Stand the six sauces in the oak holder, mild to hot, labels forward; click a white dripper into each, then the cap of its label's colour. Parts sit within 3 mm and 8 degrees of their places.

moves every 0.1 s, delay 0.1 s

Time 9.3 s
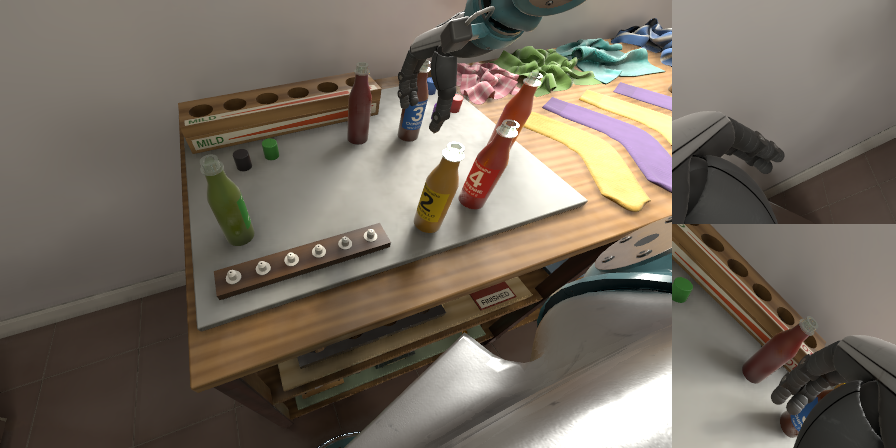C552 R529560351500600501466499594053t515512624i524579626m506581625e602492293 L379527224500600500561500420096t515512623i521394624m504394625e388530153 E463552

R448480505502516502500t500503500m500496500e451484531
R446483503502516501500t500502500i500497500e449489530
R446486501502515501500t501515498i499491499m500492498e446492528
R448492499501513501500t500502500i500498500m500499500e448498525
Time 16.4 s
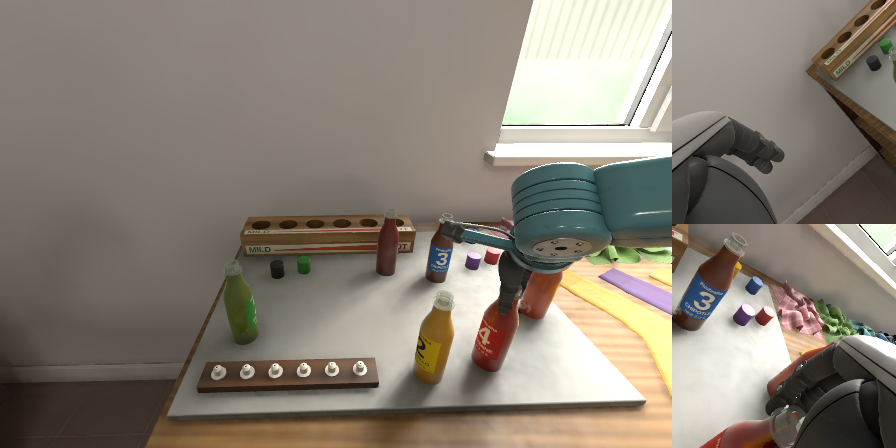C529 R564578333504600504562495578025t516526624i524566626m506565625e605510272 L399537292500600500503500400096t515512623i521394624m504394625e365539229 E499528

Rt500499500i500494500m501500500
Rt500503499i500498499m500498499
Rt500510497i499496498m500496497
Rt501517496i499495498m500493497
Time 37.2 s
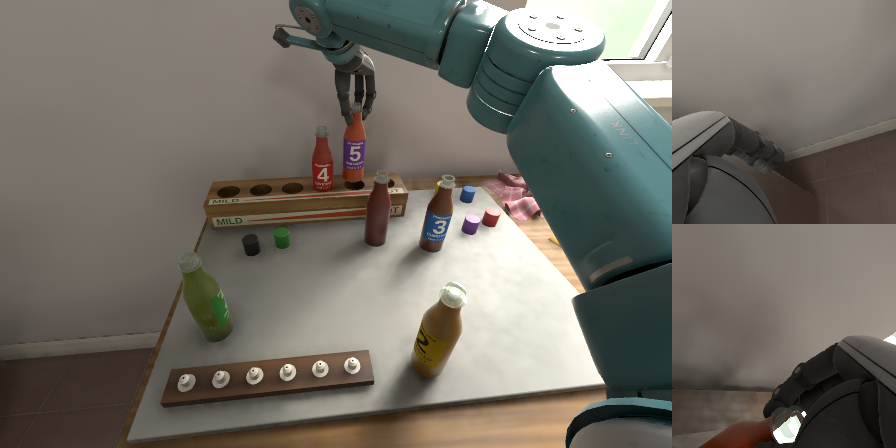C539 R509552399504600504560494580018t515530624i524563625m506564625e548519330 L379533225500600500558500419096t515512623i521394624m504394625e387535154 E465539

hold
hold
hold
hold
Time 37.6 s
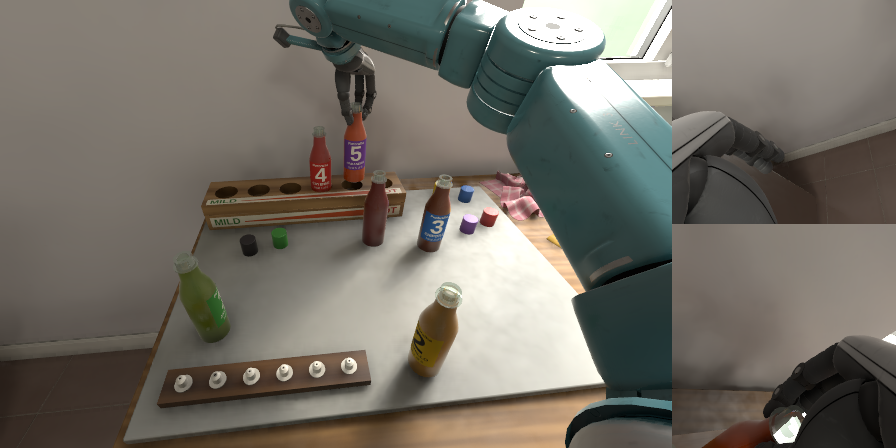C539 R509552399503600504560494580018t515530624i524563625m506564625e548519330 L379533225500600500558500419096t515512623i521394624m504394625e387535154 E464539

hold
hold
R500500500
R500501500
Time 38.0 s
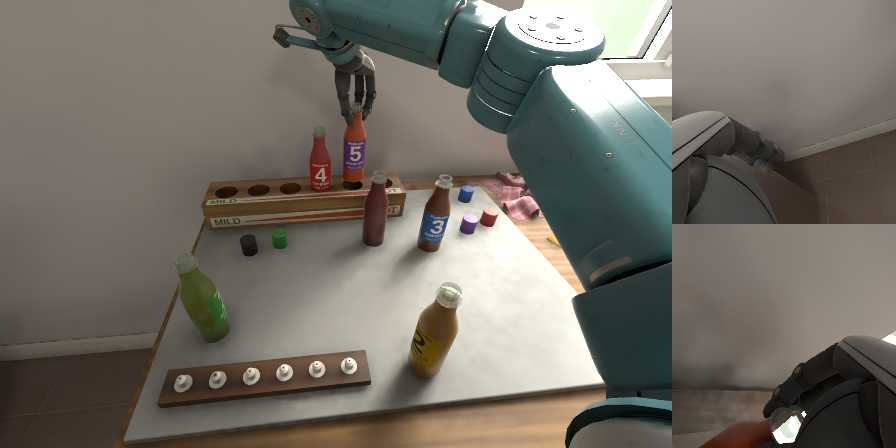C539 R509552399503600504560495580018t515530624i524563625m506564625e548519330 L379533225500600500558500419096t515512623i521394624m504394625e386535154 E464539

R500504500t500515495i499492497m500493497
R500506500
R500504500
hold
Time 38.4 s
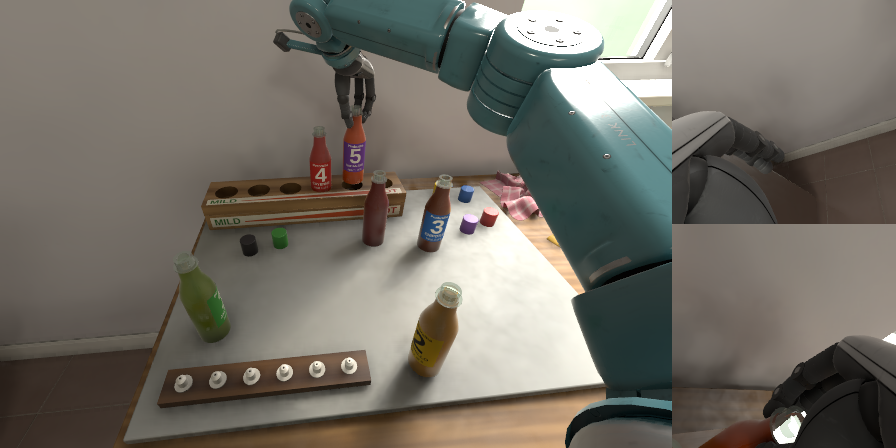C539 R509554399503600504560495580018t515530624i524562625m506564625e548520330 L379533225500600500558500419096t515512623i521394624m504394625e386535154 E464539

hold
hold
hold
R499500500
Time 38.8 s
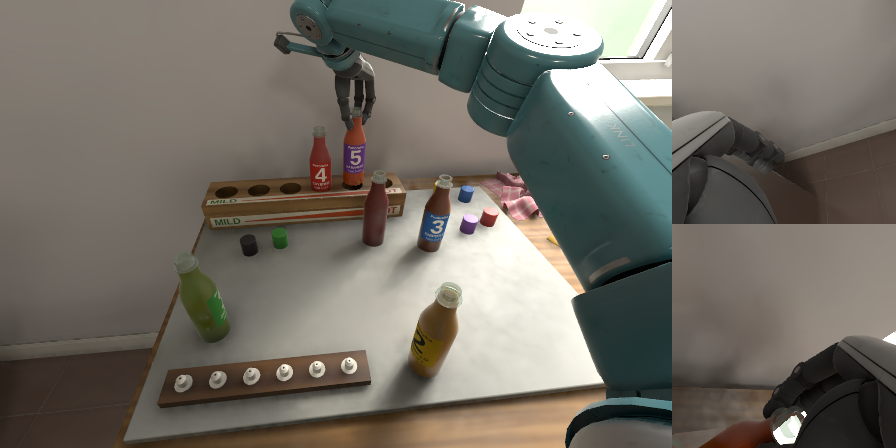C539 R509554399503600504560495580018t514530624i524562625m506564625e548520330 L379532225500600500558500419096t515512623i521394624m504394625e386535154 E464539

R499502499
R499503499500499500500
R500503499
R500504500500499500500
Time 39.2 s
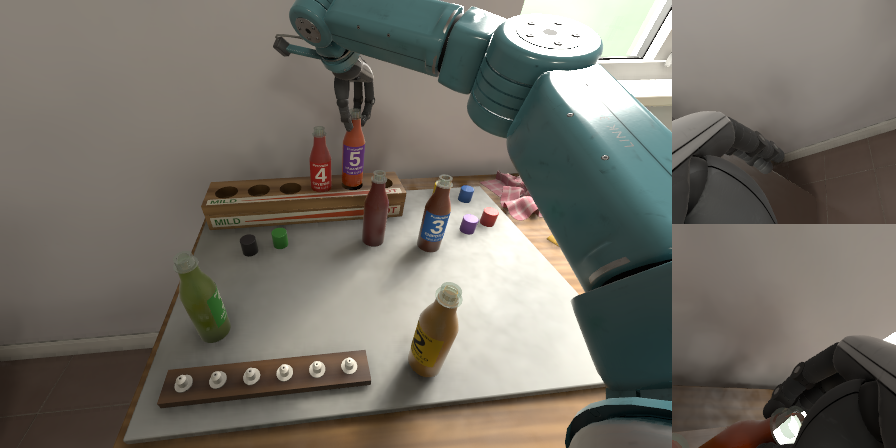C539 R508555399503600504560495580018t514530624i524562625m506564625e548520330 L379533225500600500558500419096t515512623i521394624m504394625e386535154 E464539

R499506500
R500507500
R500507499
hold
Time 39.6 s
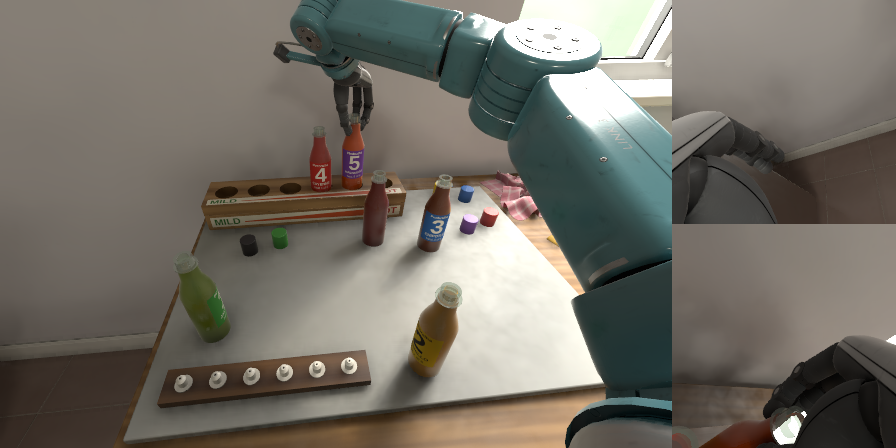C539 R508558399503600504559494580018t514530624i524562625m506564625e549521331 L379533225500600500558500419096t515512623i521394624m504394625e386535154 E464539

R500501500
R500499500
hold
hold
